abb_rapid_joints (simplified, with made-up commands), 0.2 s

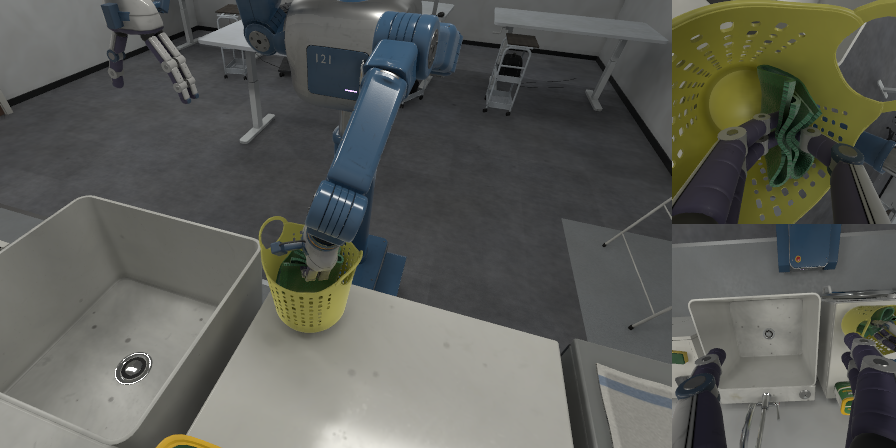R joints 161 0 84 0 -76 -90, 547 -225 392, 0 0 -100, 0 100 0, 126, tips 0 -75 146, 12 74 147, -12 74 147. L joints 112 -7 54 23 -77 30, 609 93 116, -33 -30 -89, -76 -48 44, 5, tips 0 16 147, 12 -6 148, -12 -7 147. Torso joints 774. Camera 1067 277 650, -72 -21 -66, -31 95 4
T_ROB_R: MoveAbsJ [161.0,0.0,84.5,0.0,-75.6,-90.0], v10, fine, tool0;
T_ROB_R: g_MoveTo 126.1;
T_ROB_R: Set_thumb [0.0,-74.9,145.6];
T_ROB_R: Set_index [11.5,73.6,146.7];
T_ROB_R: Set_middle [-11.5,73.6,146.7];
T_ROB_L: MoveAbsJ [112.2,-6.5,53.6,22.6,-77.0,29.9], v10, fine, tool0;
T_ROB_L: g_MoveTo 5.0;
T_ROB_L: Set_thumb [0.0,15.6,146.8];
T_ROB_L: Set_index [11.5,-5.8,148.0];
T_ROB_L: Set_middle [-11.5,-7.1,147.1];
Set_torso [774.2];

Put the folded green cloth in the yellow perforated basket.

T_ROB_L: MoveAbsJ [111.5,-6.9,54.3,21.9,-73.1,29.0], v80, fine, tool0;
T_ROB_L: g_MoveTo 0.0;
T_ROB_L: Set_thumb [0.0,6.2,143.5];
T_ROB_L: Set_index [11.5,1.6,145.0];
T_ROB_L: Set_middle [-11.5,-0.7,144.5];
